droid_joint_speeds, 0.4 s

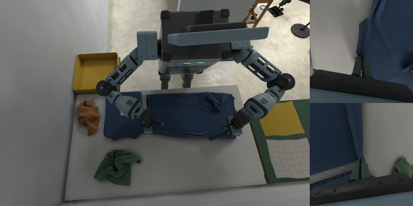R joints 70 54 -63 117 56 -86 -33, 456 -262 76, 21 1 -98, 98 1 21, 4. L joints 98 52 -86 111 -110 81 -30, 497 248 132, 21 0 -98, -98 0 -21, 4. Torso joints 449. Base. Camera 643 -238 1114, -35 2 -94, 5 100 1

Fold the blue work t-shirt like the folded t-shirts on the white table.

[-0.11, 0.15, 0.00, 0.29, -0.20, 0.09, 0.17, 0.96, -0.02, 0.26, 0.03, 0.58, -0.19, 0.04, 0.32, 0.95, 0.000, 0.000, 0.000, 0.000]
